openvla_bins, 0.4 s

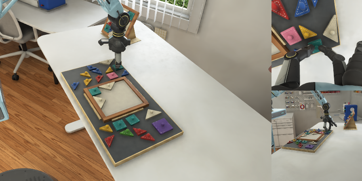R -104 -156 1344, -8 71 70, -13 -70 70, 12, tips 0 -20 175, 30 124 157, 0 16 178, -30 124 157. Base. Camera 822, 8 -75 -65

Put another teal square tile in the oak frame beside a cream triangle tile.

128 126 126 128 128 128 0 128 130 127 128 121 133 128 124 127 128 121 133 128 128 128
